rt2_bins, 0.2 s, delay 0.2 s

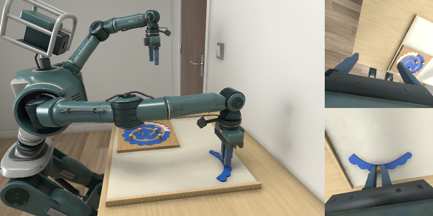R 605 -427 32, 0 -1 -100, 10 100 -1, 13. L 503 154 274, 0 0 -100, 0 -100 0, 110. Base. Camera 255 -982 460, 23 91 -36, 97 -25 -3

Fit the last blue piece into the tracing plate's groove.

0 125 136 149 128 128 133 254 128 128 128 128 128 128 0 128 128 128
